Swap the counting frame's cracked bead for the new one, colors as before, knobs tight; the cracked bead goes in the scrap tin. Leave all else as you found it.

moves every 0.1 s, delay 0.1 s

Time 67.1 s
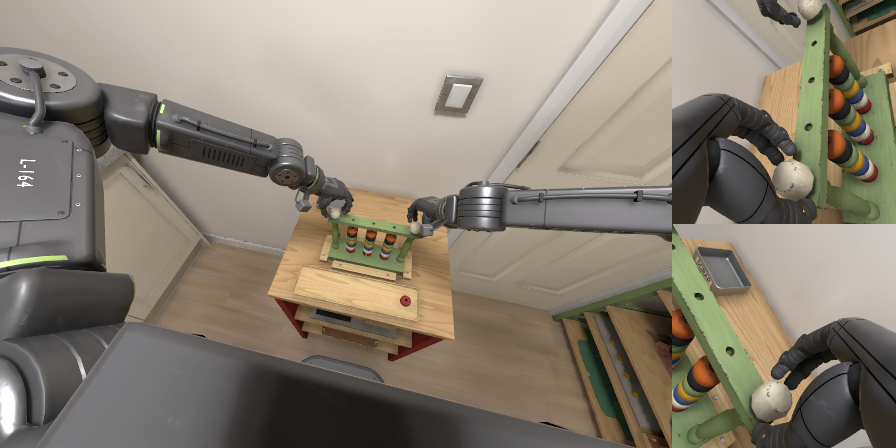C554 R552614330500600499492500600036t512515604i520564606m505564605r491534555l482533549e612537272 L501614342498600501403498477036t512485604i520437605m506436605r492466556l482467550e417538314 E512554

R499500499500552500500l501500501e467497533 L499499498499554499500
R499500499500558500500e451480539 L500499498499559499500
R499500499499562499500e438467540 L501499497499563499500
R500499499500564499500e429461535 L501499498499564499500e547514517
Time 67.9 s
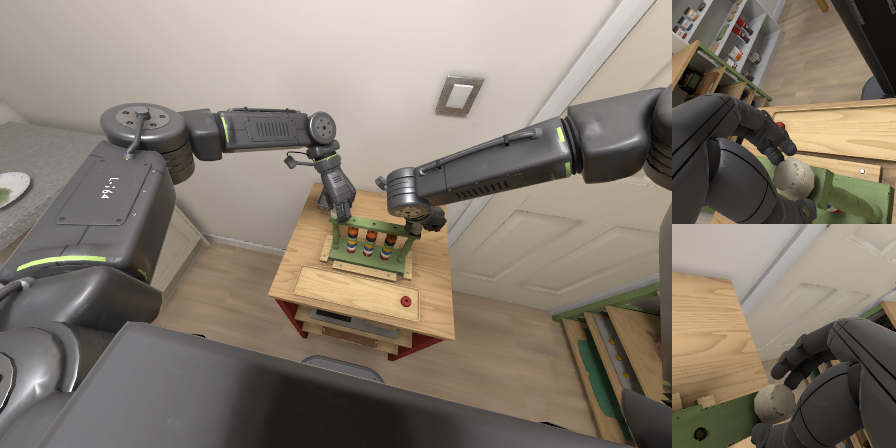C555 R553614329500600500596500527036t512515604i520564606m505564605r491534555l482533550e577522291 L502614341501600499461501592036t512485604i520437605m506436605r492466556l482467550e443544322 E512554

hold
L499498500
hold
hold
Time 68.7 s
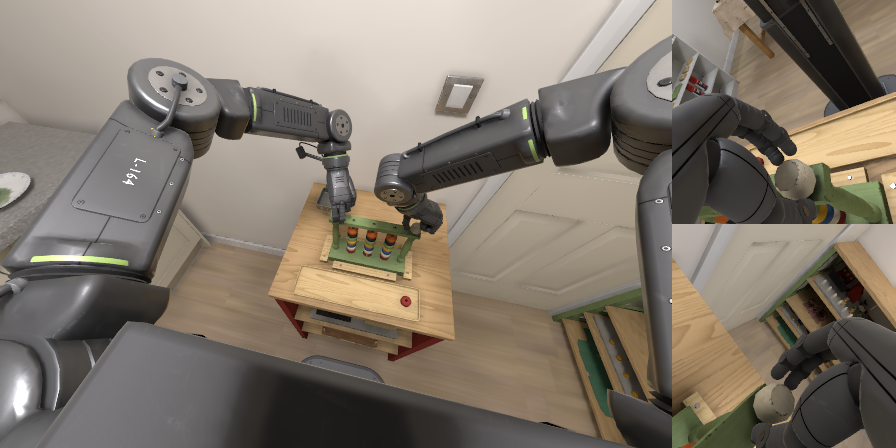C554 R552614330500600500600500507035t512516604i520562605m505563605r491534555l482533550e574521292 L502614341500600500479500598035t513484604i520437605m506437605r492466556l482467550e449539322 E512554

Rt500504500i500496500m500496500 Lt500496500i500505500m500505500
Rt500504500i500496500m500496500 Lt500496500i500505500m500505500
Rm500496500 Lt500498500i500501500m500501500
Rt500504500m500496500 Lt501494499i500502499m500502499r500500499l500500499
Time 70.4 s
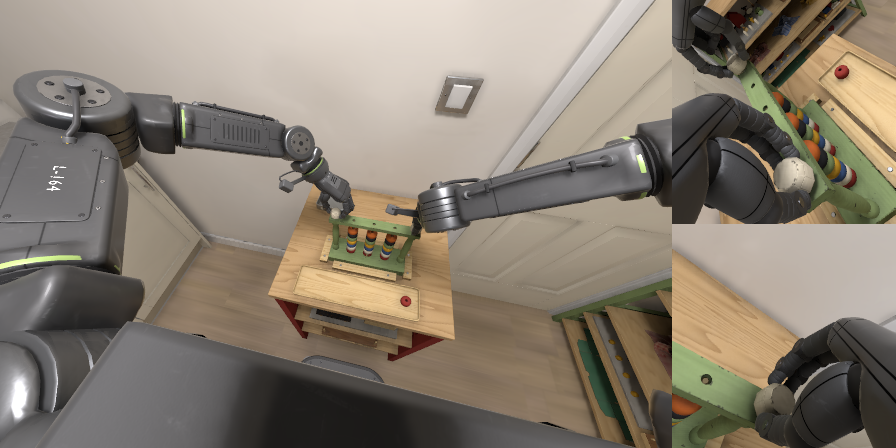C554 R552614330500600499524501597021t514523604i520556605m505557605r492534549l482533544e605529277 L501614342498600501400498509021t512478604i520444605m505444605r492467549l482466544e421535315 E512554

R502499500502459500500e534526471 L500498498500460498500e530446494
R502499500502469500500e521517481 L500498497499471498500e517472496
R501500500501476500500e513511487 L500499497499477499500t502486496r500499499l500499499
R500500499500478500500t498514496r500501499l500501499e508508491 L500499498500478499500
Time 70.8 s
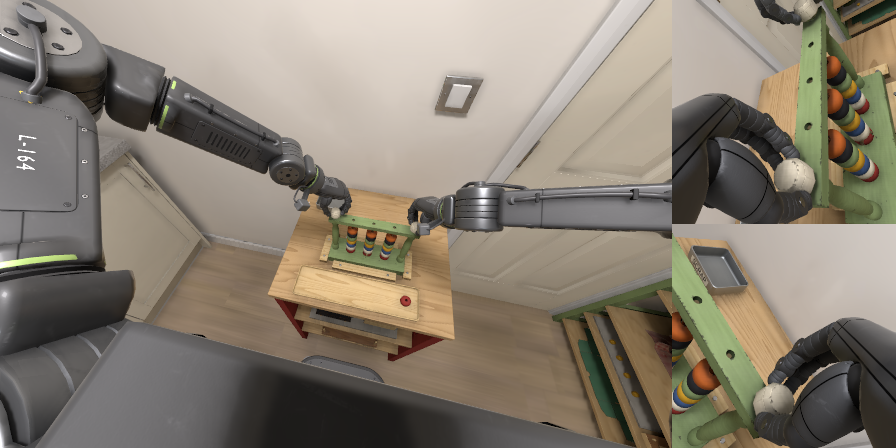C554 R552614330500600500475500597021t514522604i520555605m505557605r492534548l482534544e614535269 L501614341499600500407499462021t512478604i520445605m505444605r491466548l482466543e425522314 E512554

R500500499500479501500e507505493 L500499500501478500500e475536502
R501500499500478501500 L500499500501477500500e479536502
R502500499500473501500 L500499500501472500500e487535503
R502500500500467500500e496492503 L500499500501466500500
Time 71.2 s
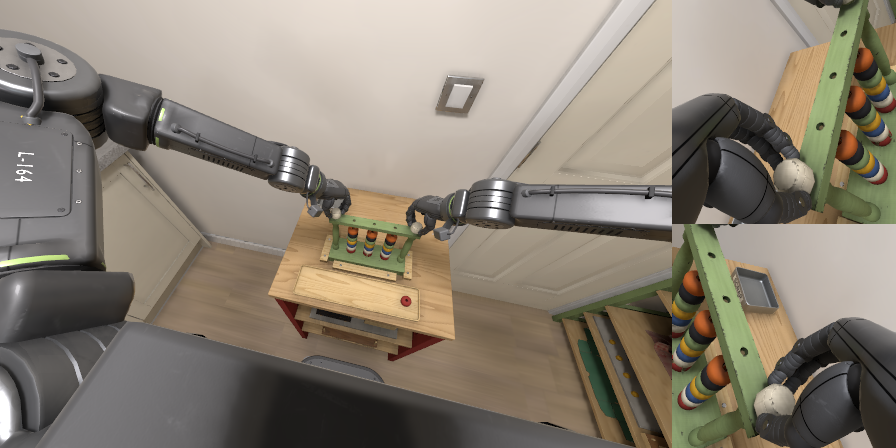C554 R552614329500600499450501586021t513522604i520555605m505557605r492535547l482535543e616535267 L502614341499600500421499439021t512478604i520444605m505444605r492465547l482465542e419534314 E512554

R501500501501463500500e503513500 L500499500500461500500
R501497501501469501500 L501497500500468500500
R501494500501481501500 L501494500500481500500
R501493500 L501493500
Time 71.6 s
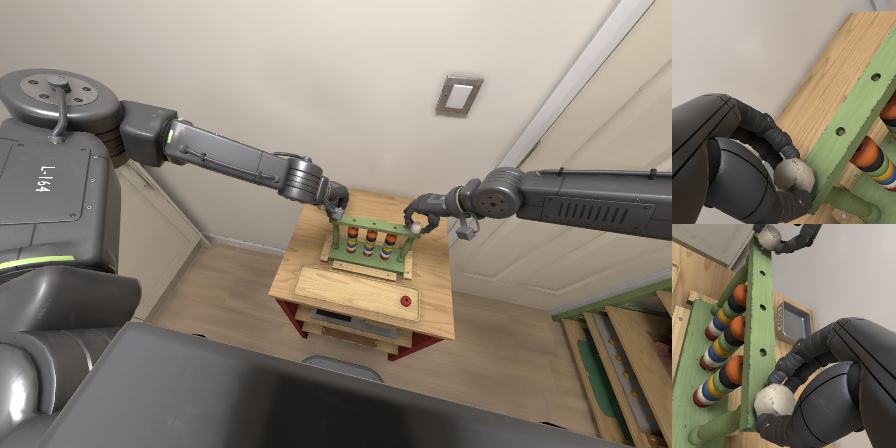C554 R552613330500600500420500560021t513523604i520555605m505557605r492535547l482535543e617539267 L502613341500600500451500413021t512478604i520444605m505444605r492465547l482465542e421539316 E512554

R500495499500498500500
hold
hold
L499500499
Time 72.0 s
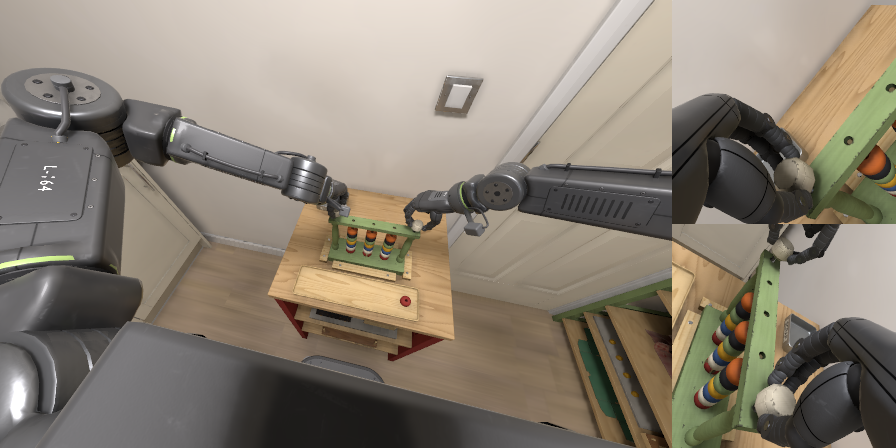C554 R552612330500600500418500557021t512523604i520555605m505557605r492535547l482535543e617539266 L502612341500600500454500411021t513478604i520444605m505444605r492465547l482465542e421538316 E512554

hold
Rt501513497m499492497r500501500
hold
R498499498 L498500499
hold
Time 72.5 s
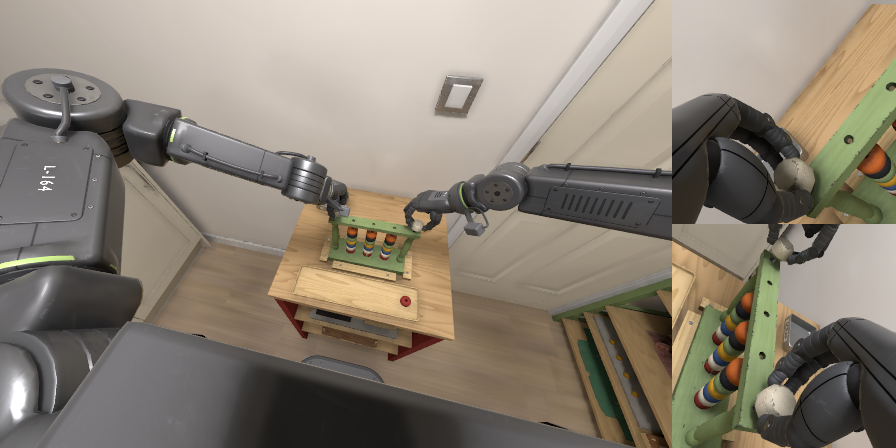C554 R552612330500600500418500557021t512522604i520555605m505557605r492536547l482535543e617539266 L502612341500600500454499411021t513478604i520444605m505444605r492465547l482465542e421538316 E512554

hold
hold
L500498499
R500494499 L500494499
R499490499 L500489499
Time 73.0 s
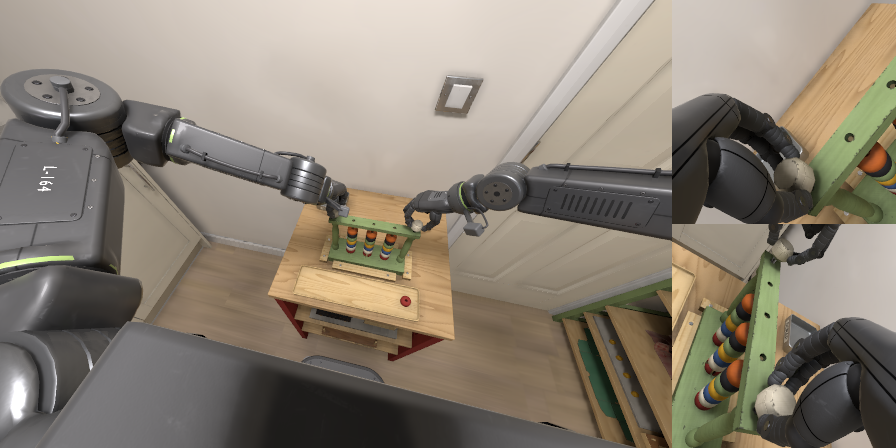C554 R552612330500600500418500557021t512522604i520555605m505557605r492536547l482535543e617538266 L501612341500600500454499411021t513478604i520444605m505444605r492465547l482465542e421538316 E512554

R499487499 L500487498
R501488498 L498488498
R510492494500502500500 L488493498500502500500
R521496488500505500500 L475496499500504500500
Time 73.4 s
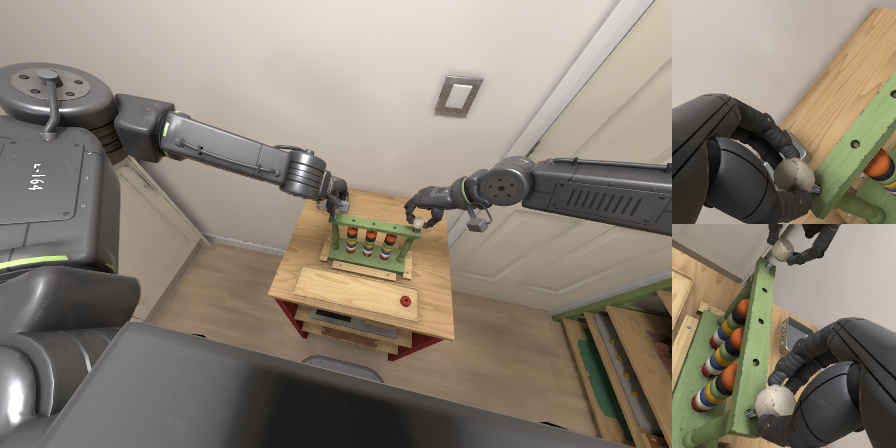C554 R552608329500600500418500558021t512522604i520555605m505557605r492536547l482535543e618537264 L501608341500600500454499411021t513478604i520444605m505444605r492465547l482465542e419536315 E512554

R534501481500508500500 L460500499500507500500
R541506476500511500500e522514458 L451505498500510500500e453505471
R538521477500513500500e519520463 L454521498500512500500e457517472
R530537483500515500500e512526475 L464536498500514500500e470527480
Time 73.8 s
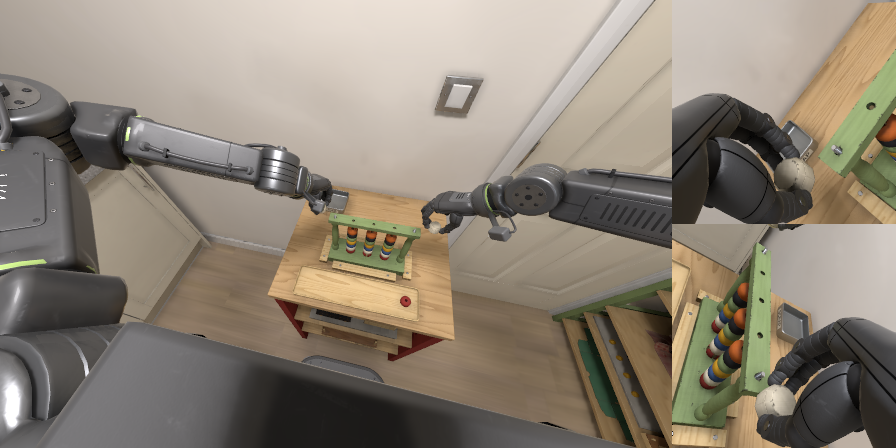C554 R564609323499600500425500566021t512522604i520555605m505557605r492536547l482535543e625541251 L487609341500600500446500416021t513478604i520444605m505444605r492465547l482465542e403539306 E512554

R518551491499514500500e504525493 L479551499500513500500e486530493
R508557497499513499500 L490558500500512500500
R502560499500513499500 L497561500500511500500
R499560498500513500500 L499561499500512500500
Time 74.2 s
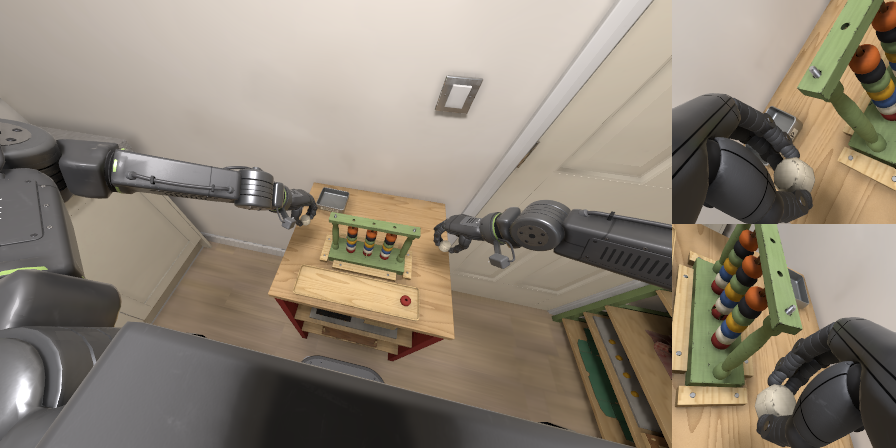C554 R571627321500600499437501578021t512522604i520555605m505557605r492536547l482535543e626550251 L480627342500600500433500425021t513478604i520444605m505444605r492465547l482465542e401550305 E512554

R499560498501512500500 L500560498500512500500
R498558498501512500500 L500558497501511500500t500487496m500507497r500499500
R499551498501510500500 L500551498501509500500e516528508
R499541498501508500500 L500542498500507500500
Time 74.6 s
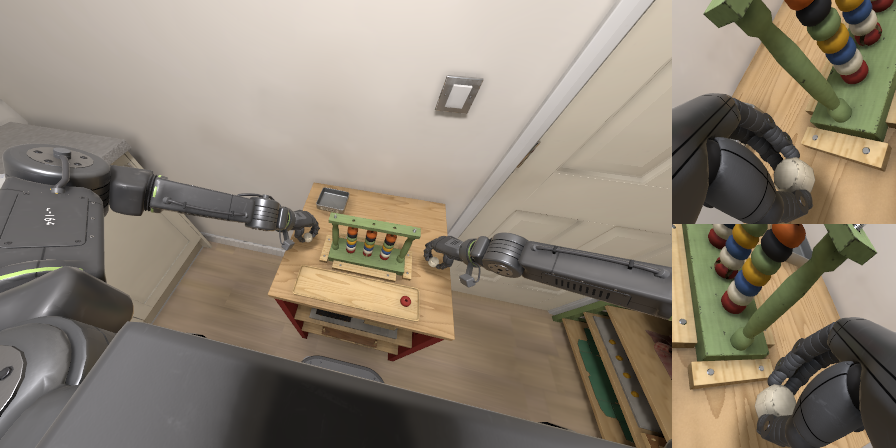C554 R570648320500600499450501586021t512522604i520555605m505557605r492536547l482535543e623565254 L480648341499600500423499436021t512478604i520444605m505444605r492465547l482465542e406561308 E512554

R499530499 L500531499500504500500
R499522499 L499523499
R499517499500501500500 L500517499
R500514499 L500514499
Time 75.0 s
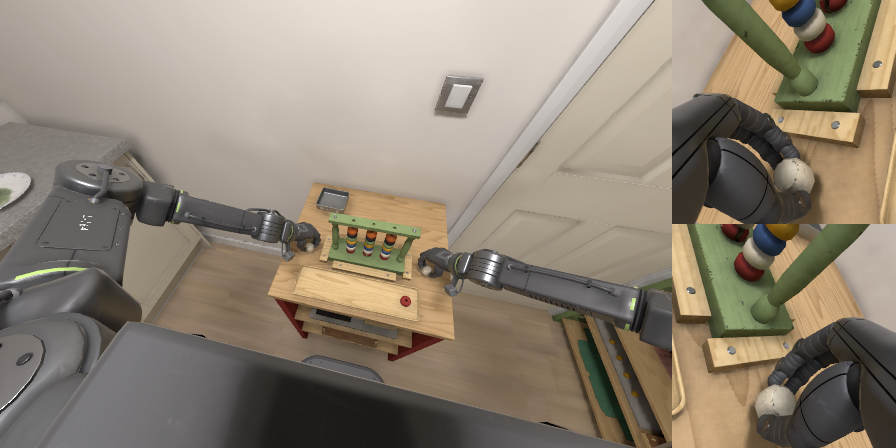C554 R570659320499600500454500589021t512522604i520555605m505557605r492536547l482535543e621572254 L480660341499600500420499440021t512478604i520444605m505444605r492464547l482465542e409567308 E512554

R500510499 L500509499
L500504499
hold
hold
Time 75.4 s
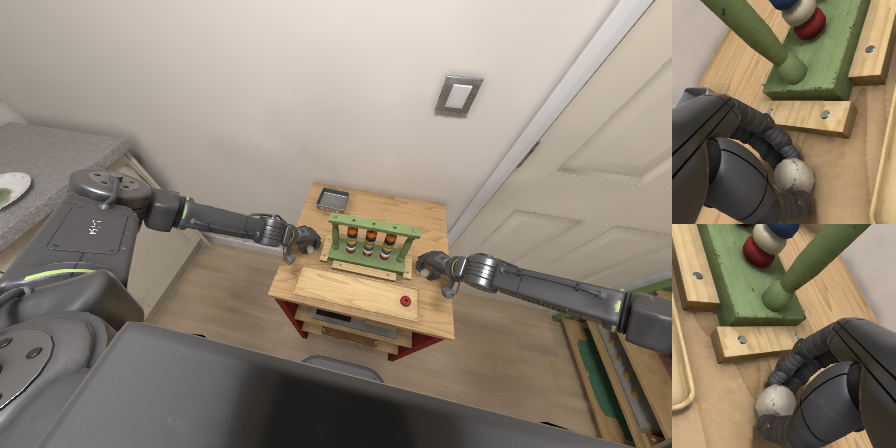C554 R570662320499600499455500589021t512522604i520555605m505557605r492536547l482535543e621573254 L480663341499600500420499439021t512478604i520444605m505444605r492464547l482465542e409569308 E512554

Rt501511497i500496499m500494498 Lt501490498i499504499m500505498
Rt500504499i500499499m500498499 Lt500497500i500502500m500502500
Rt500499500i500501500m500501500 Lt500501500i500499500m500499500
Rt500499500i500501500m500501500 Lt500501500i500499500m500499500
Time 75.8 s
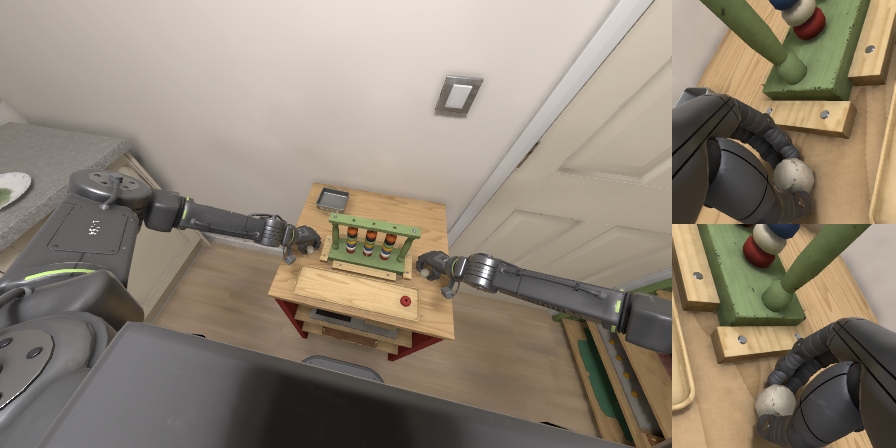C554 R570662320500600499455500589022t512522604i520555605m505557605r492536547l482535543e621573254 L480663341499600500420500439023t512479604i520444605m505444605r492464547l482465542e409569308 E512554

Rt500498500i500502500m500502500 Lt500502500i500498500m500498500
Rt500498500i500502500m500502500 Lt500502500i500497500m500498500
Rt500494500i500506500m500506500r500499501l500500501 Lt500505500i500494500m500494500r500501501l500501501
Rt501493500i500508500m500506500r500500503 Lt501506500i500494500m500493500r500502503l501502502
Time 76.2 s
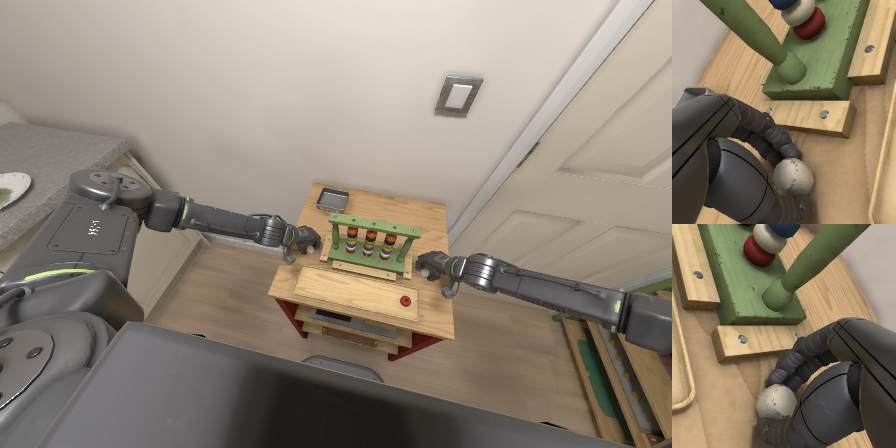C554 R570662320499600499455500589027t512519604i520558605m505560605r492536547l482535543e621573254 L480663341499600500420499439028t511481604i520441605m505441605r492464547l482465542e409569308 E512554

Rr500499503l500498504 Li500495500r500501505l500501503
Rm501502500r500499506l500499503 Ll501502504
Rl501499505 Lr500500502l500501505
Rr500499504 Lr500500502
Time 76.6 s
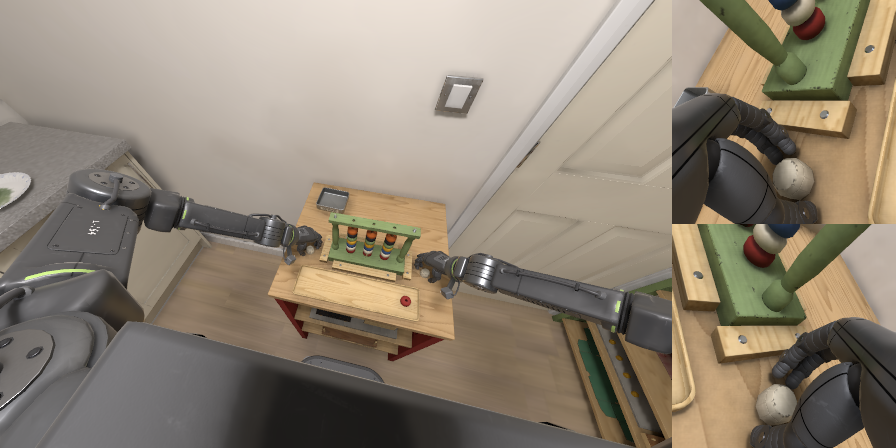C554 R570662320499600499455500589039t512513604i520565605m505565605r492535552l482534546e621573254 L480663341499600500420499439039t512487604i520435605m506435605r492466552l482467546e409569308 E512554

R499497499l501499502 L500498499i500499500
R499487499500502500500l500500501 L500489499r500500502l500500501
R500474499500505500500r500500501l500500501 L499477499500500499500r500500502
R500458499500508499500l500500501 L498466498500498498500
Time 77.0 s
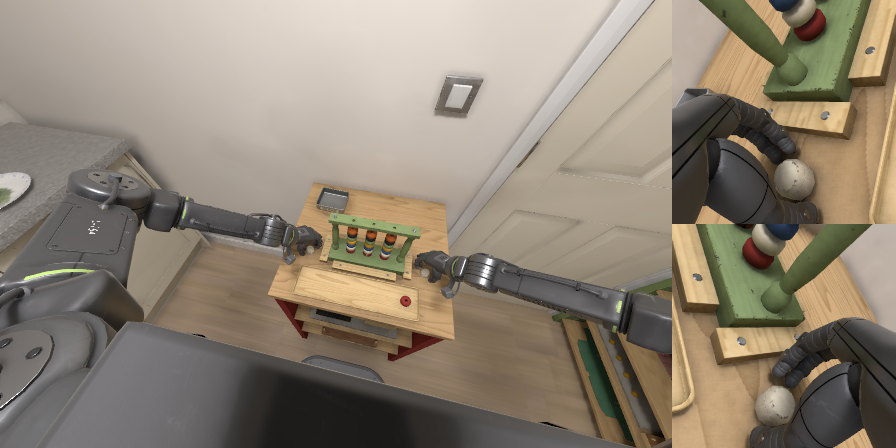C554 R570660320499600499456500590040t512513604i520565605m506565605r492534555l482533549e622572253 L480661341499600500420499439040t512487604i520435605m506435605r492466554l482467549e408566308 E512554

R500446499501510499500e511476489 L497462497499495497500
R499438499500510500500 L495468495498490494500
R499435500500511500500 L493477493498486491500
R499435500500511500500 L491484492497483490500
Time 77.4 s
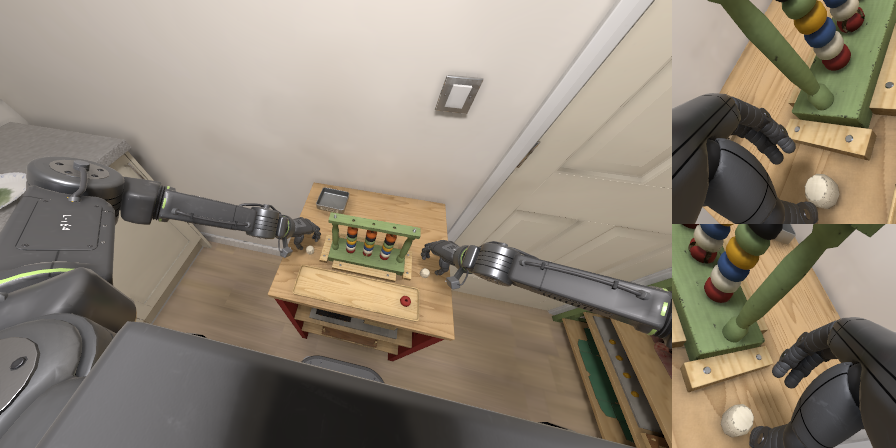C554 R570641320500600500467500594040t512513604i520565605m506565605r492534555l482533550e626563249 L479649340505600499426503433040t512487604i520434605m506435605r492466555l482467549e401562304 E512554

R499435499500511500500 L490486492497482489500
R496436500500512500500 L490486492497481489500
R490439502500513500500e500478507 L490486491497481489500
R475450508500515500500 L491486491497481489500e484504480
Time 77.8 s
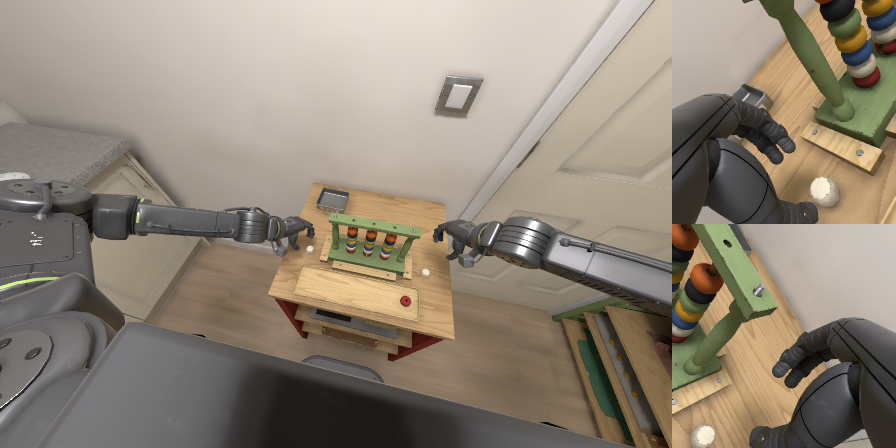C554 R570618321500600500481500598040t512513604i520565605m506565605r492534555l482533550e627555247 L477644338518598498443508418040t512487604i520434605m506435605r492466555l482467549e394565295 E512554

R460465513499516500500 L490486492497481489500
R447482518499515500500 L490486493498481489500
R440494520500515500500e461499568 L490487492497482489500
R438501520500514500500e451490569 L491487491497482489500
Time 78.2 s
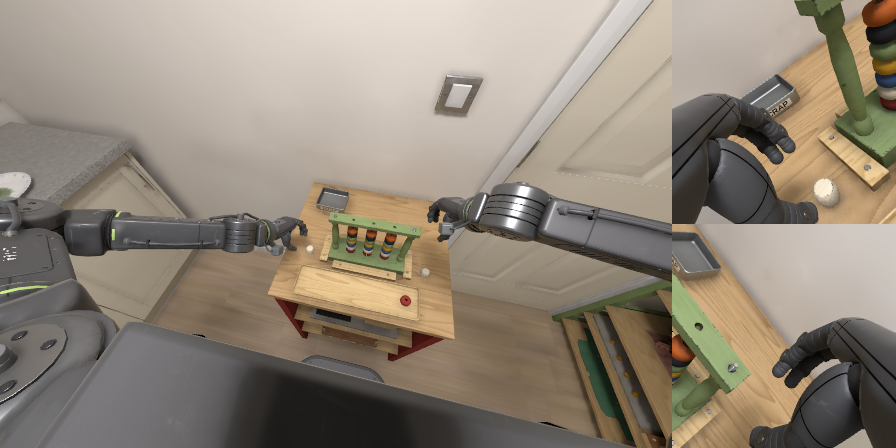C554 R556606326500600499499501600040t512513604i520565605m506565605r492534555l482533550e619553266 L474638335531595500465512407040t512487604i520434605m505435605r492466555l482467549e388565288 E512554

R438503519501514500500e442479566 L491486490497482489500
R441506518501513500500e438472558 L491486490497481489500
R447510516501512500500e437473548 L491486490497481489500
R463517512501508500500e451481532 L492487490497481489500
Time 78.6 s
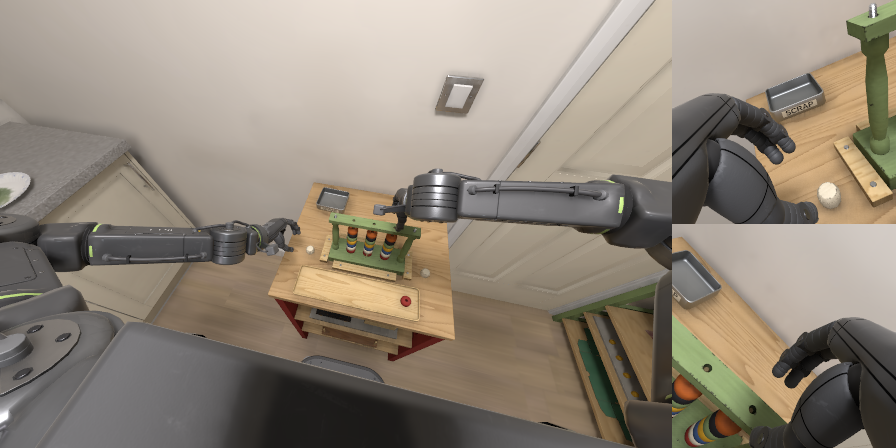C554 R534608333500600499516501599040t512513604i520565605m506565605r492534555l482533550e598544287 L471634332543590505489511401040t512487604i520434605m506435605r492466555l482467549e385565282 E512554

R479523506501505500500e465491520 L493487490497482489500
R493525502e479496511 L493486491498482490500
R499522499e489500506 L494486490497482490500
R501515499 L493487490497481489500
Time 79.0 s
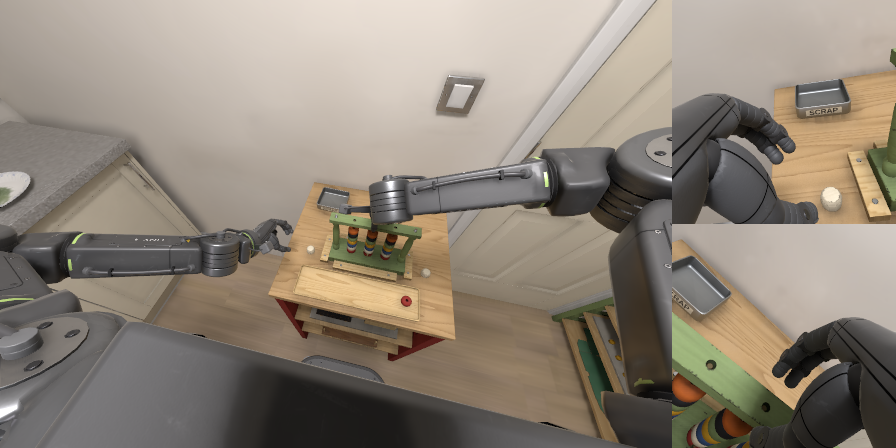C554 R527616336500600500523500597040t513513604i520565605m506565605r492534555l482533550e588542293 L468629330553584513513507401040t512487604i520434605m505435605r492466555l482467549e383563278 E512554

L493487491497482489500
L494489492498485491500
L495492494498489494500
L498495496499494497500
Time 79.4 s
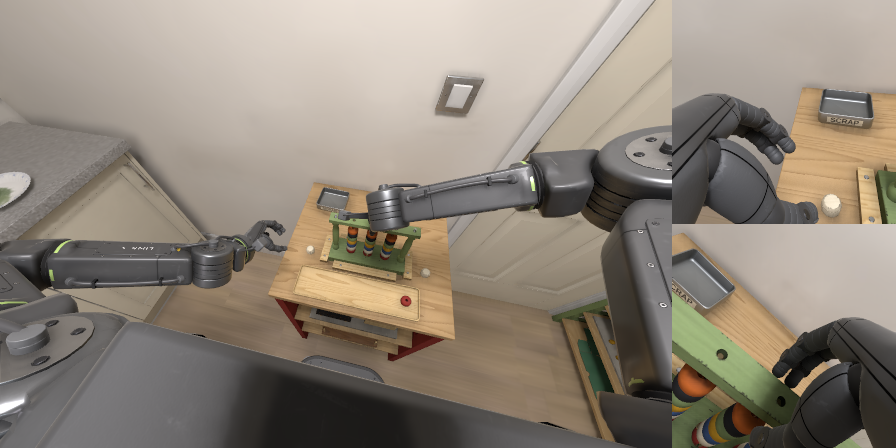C554 R527619336500600500523500597040t513513604i520565605m506565605r492534555l482533550e588543293 L466624327559578522534501406040t512487604i520434605m506435605r492466555l482467549e381562276 E512554

hold
L501499498500499500500
hold
hold
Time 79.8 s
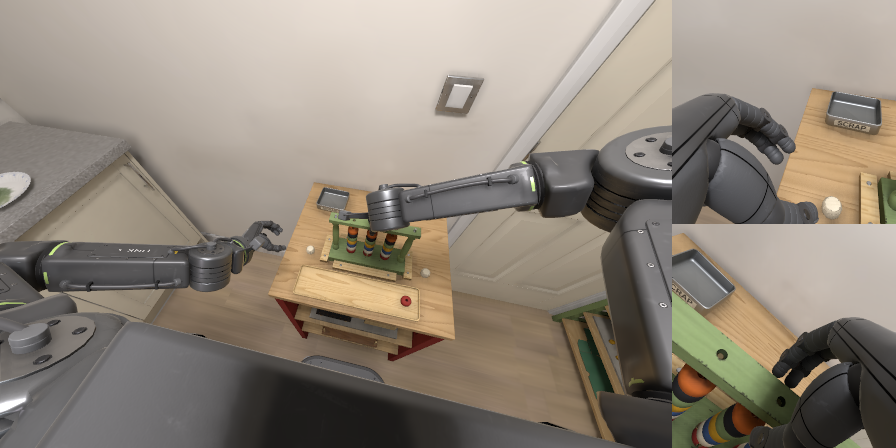C554 R527619336500600500523500597040t513513604i520565605m506565605r492534555l482533550e588543293 L465624327559577524537500407040t512487604i520434605m506435605r492466555l482467549e381562276 E512554

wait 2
R502499499 L502499499
hold
L502499499
hold
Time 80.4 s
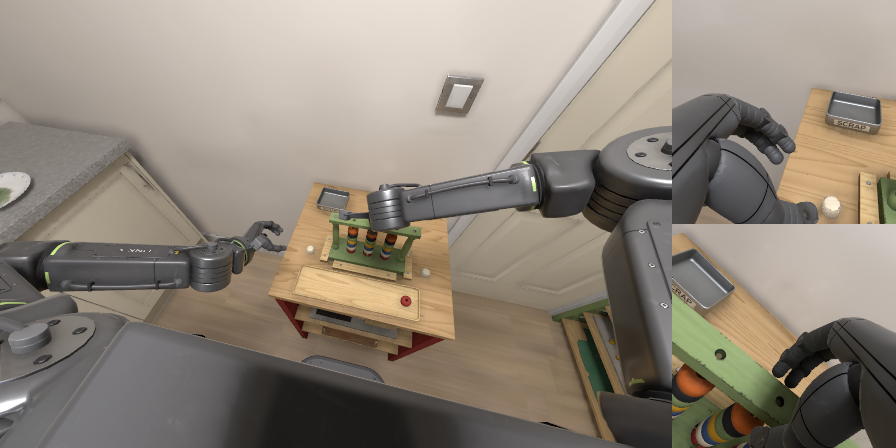C554 R527619336500600500523500597040t513513604i520565605m506565605r492534555l482533550e588543293 L466624327559577524537500407040t512487604i520434605m505435605r492466555l482467549e381562276 E512554

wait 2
Rt500506500i500495500m500495500
Rt500511500i500489500m500489500
Rt500512500i500489500m500489500
Rt500504499i500499500m500499499
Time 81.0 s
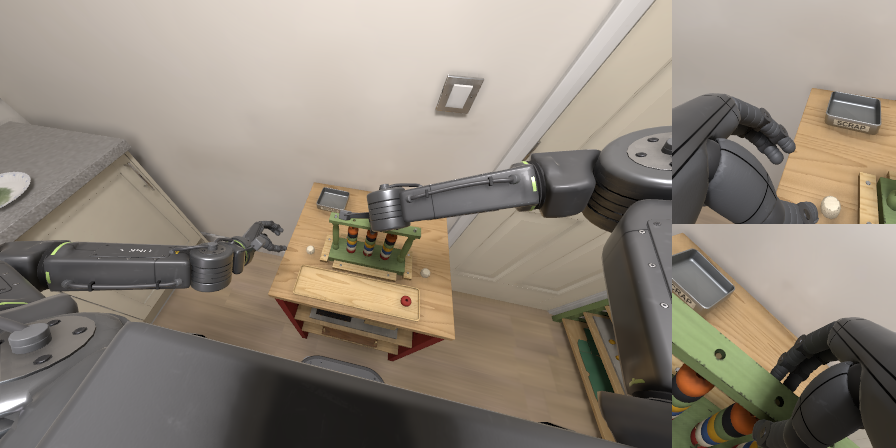C554 R527619336500600500523500597025t512520605i520557605m506558606r492534555l482533550e588543293 L466624327559577524537500407040t512487604i520434605m506435605r492466555l482467549e381562276 E512554

Rt501508498i499499499m500498498r500500498l500500498
Rt501515496i499496499m499495498
R501496498i499493498m499493498r500500497
R501490498t501514496i499492498m499492498l501500498e500490499
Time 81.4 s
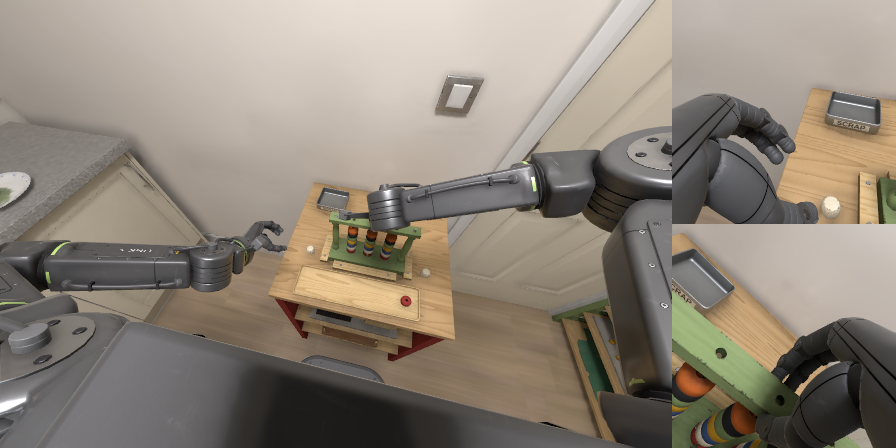C554 R527619336500600500523500597024t512522604i520558605m505558605r492534553l482533548e588543293 L466624327559577524537500407040t512487604i520434605m506435605r492466555l482467549e381562276 E512554

R501484499i499491498m500491497r500500498e499480498
R501480499t501514496r500500498l501500498e496477498
R500478499r499500498l500500498e498478497
R500476498t501515496r499500498
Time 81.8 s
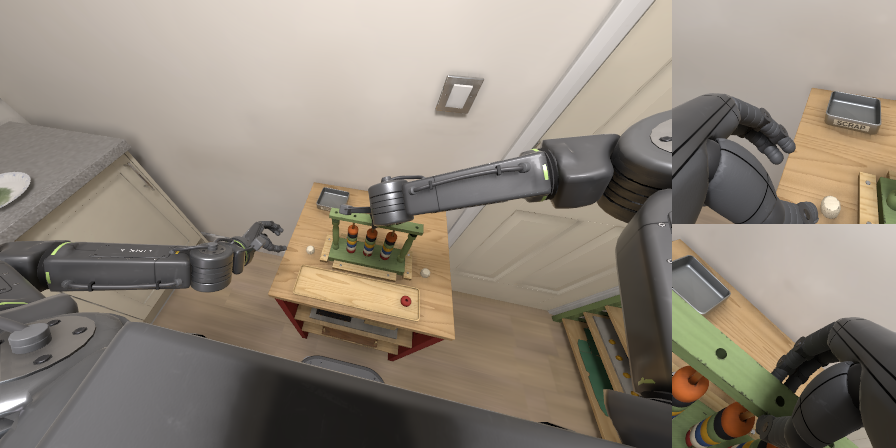C554 R527613336500600500523500597023t512522604i520557605m505557605r492534551l483533546e587536292 L466624327559577524537500407040t512487604i520434605m506435605r492466555l482467549e381562276 E512554

R501480498
Rr500501498l500501498
R501495499
hold
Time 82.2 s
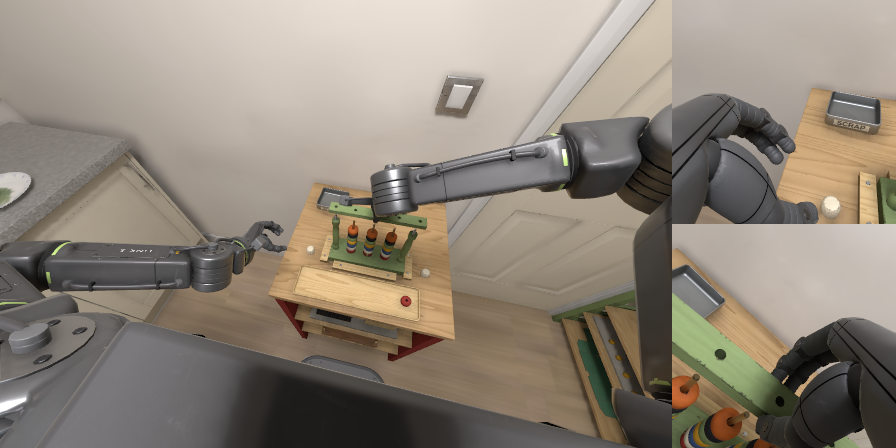C554 R527608336500600500523500597023t512522604i520557605m505557605r492534549l482534544e588532291 L466624327559577524537500407040t512487604i520434605m506435605r492466555l482467549e381562276 E512554

hold
Rm500493498r500501499l500501499
R501498499 L501497499
R501492498e500493500 L501492499e500493501
R501484499e500484500 L501484499e500485501
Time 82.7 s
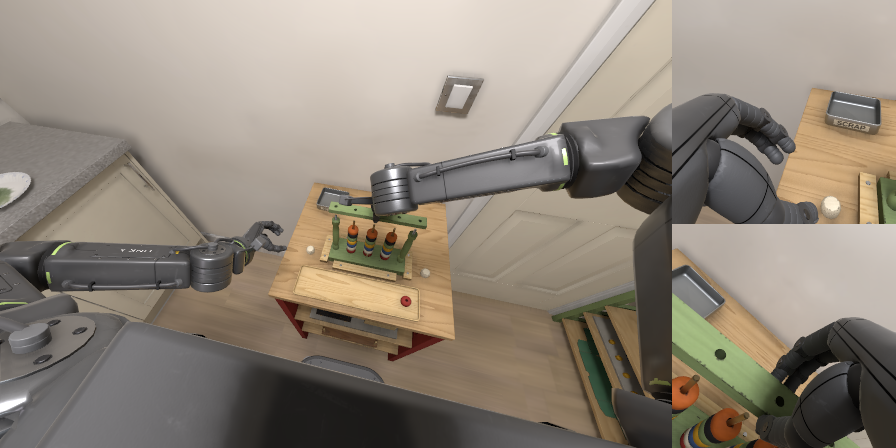C554 R527608336500600500523500597023t512522604i520557605m506558605r492535548l482535543e588532291 L466623327559577524537500407040t512487604i520434605m506435605r492466555l482467549e381562276 E512554

R501476498e500476500 L501476498e500477500
R501470498e500472499 L501470498e500473499
R501467498e501471499 L501467498e499471499
R501468499e501472499 L500469499e500471500
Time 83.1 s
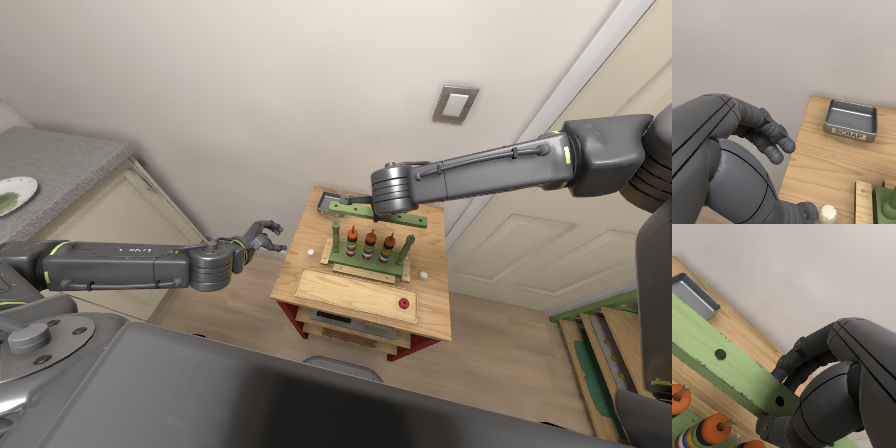C554 R527607335500600500523500597023t512522604i520557605m506558605r492536548l482535543e588530291 L466623327559577524537500407040t512487604i520434605m506435605r492466555l482467549e381561276 E512554

R501472499e500474500 L500472499e500473501
R501475499e499475500 L500475499e500475501
R500477499e499477500 L501477499e500478501
R500478499e500479500 L501478499e500480500
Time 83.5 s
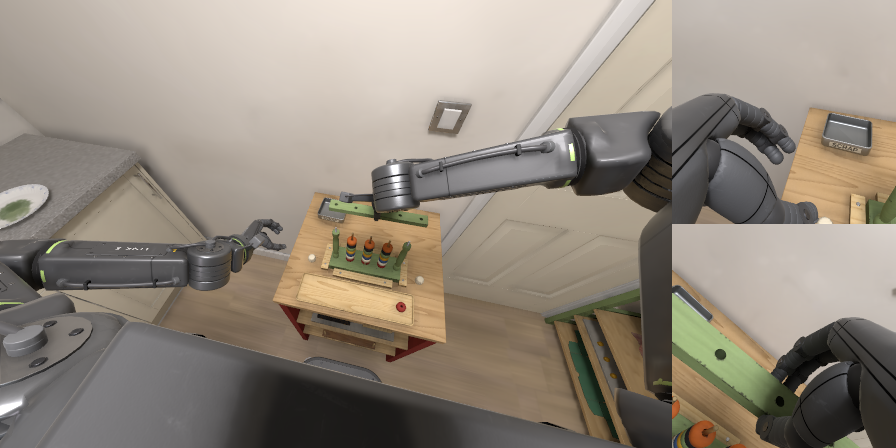C554 R527606336500600500523500597023t512522604i520557605m506558605r492536548l482535543e588530291 L466622327559577524537500407040t512487604i520434605m506435605r492466555l482467549e381560276 E512554

R501478499e500480500 L501478499e500479500
R501478498e500479501 L501478498e501478501
R501481498e499479502 L501481498e502478502
R501488498 Le501486502
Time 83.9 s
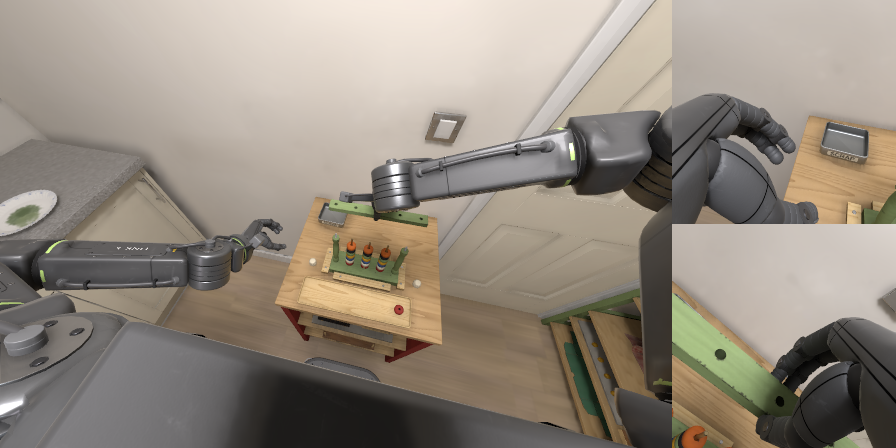C554 R527606336500600500523500597023t512522604i520557605m506558605r492536548l482535543e588530291 L466622326559577524537500407040t512487604i520434605m506435605r492466555l482467549e381561276 E512554

L501495499
hold
hold
hold
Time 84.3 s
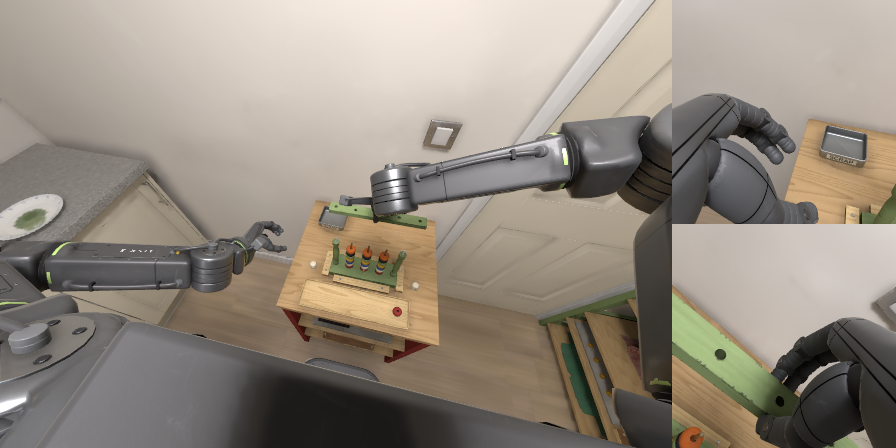C554 R527608336500600500523500597023t512522604i520557605m506558605r492536548l482535543e588532291 L466624327559577524537500407040t512487604i520434605m506435605r492466555l482467549e382562276 E512554

hold
hold
Lt500504501i499494502m499506498
Lt500512501i496486501m499521485
Lt500519500i494481499m499525472
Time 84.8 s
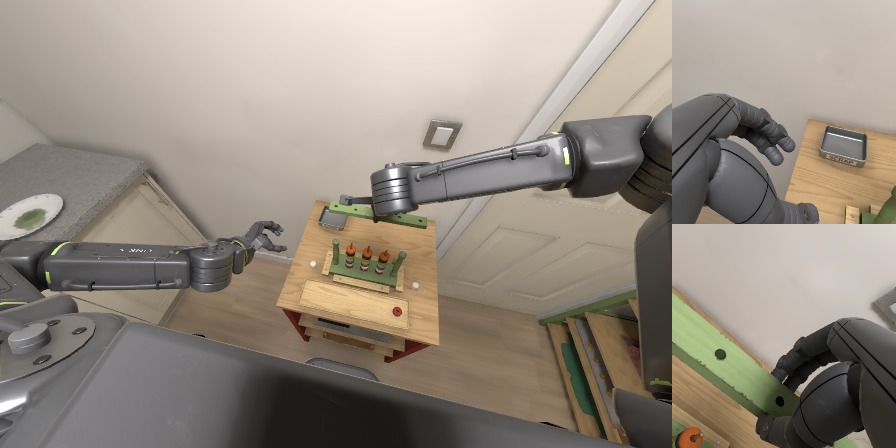C554 R527608335500600500523500597023t512522604i520557605m506558605r492536548l482535543e588532291 L466624327559577524537500407043t512491605i519428606m505443601r492466555l482467549e381562276 E512554

Lt500519498i494483497m500520462
Li498490498m501509475
Li498496499m501503489
Lm500501495
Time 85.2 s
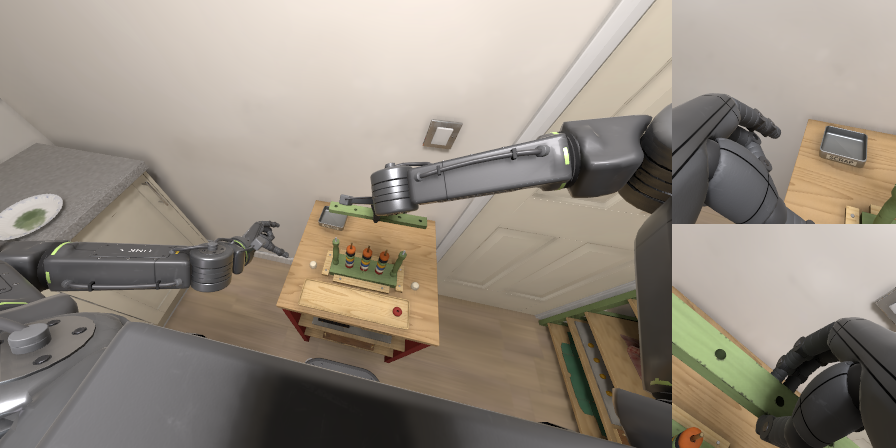C554 R527608335500600500523500597023t512522604i520557605m506558605r492536548l482535543e588532291 L466624327559577524537500407060t512509603i514411604m505463566r492466555l482467549e382562276 E512554

hold
Lm500500497 B500499500
B499492500
B498480499
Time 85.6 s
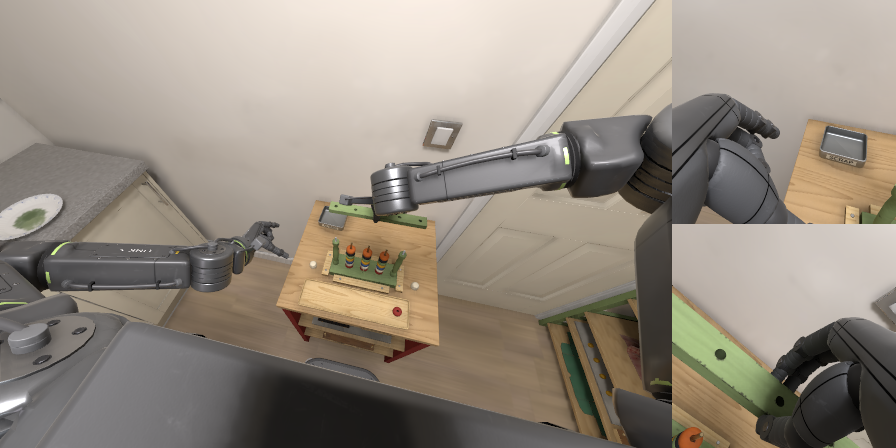C554 R527608335500600500523500597023t512522604i520557605m506558605r492536548l482535543e589532290 L466624326560577524537500407060t512510603i513411604m505464562r492466555l482467549e383562276 E512554

B498468499
B498458499
B497449499
B496443498
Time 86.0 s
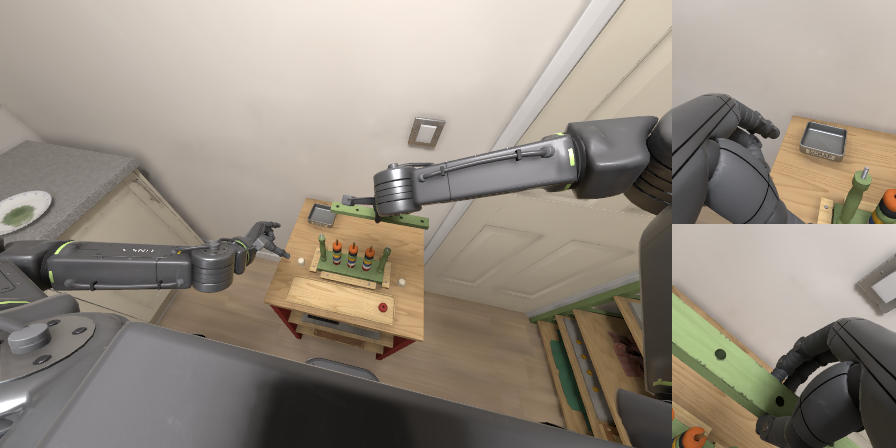C554 R528608335500600500523500597023t512522604i520557605m506558605r492536548l482535543e590532290 L467624326559577524537500407060t512510603i513411604m505464562r492466555l482467549e383563276 E512554

B495439498
B495437498
B496436499
Rt503515496m499492497r500501499 B496438499
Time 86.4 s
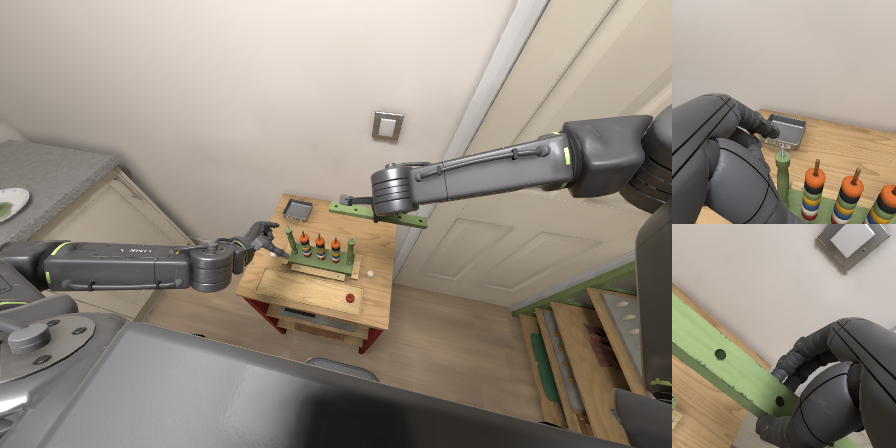C554 R527608335500600500523500597023t512522604i520557605m506558605r492536548l482535543e588532291 L466623327559577524537500407060t512510603i513411604m505464562r492466555l482467549e382562276 E512554

B496443498
B497450498
B498458499
B498468499
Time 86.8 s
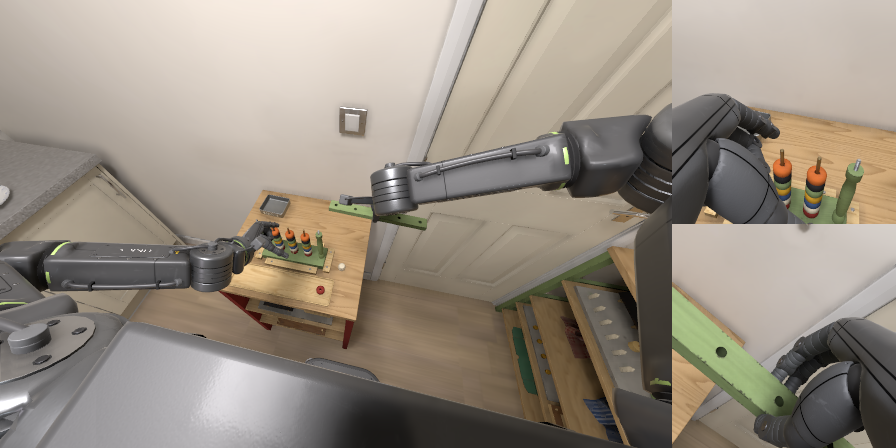C554 R526608336499600500523500597023t514521604i520557605m505557605r492536547l482535543e586532291 L465623327559577524538500407060t512510603i513411604m505464562r492466555l482467549e380562276 E512554

Rt500516496m500493498 B498479499
B499490500
hold
hold
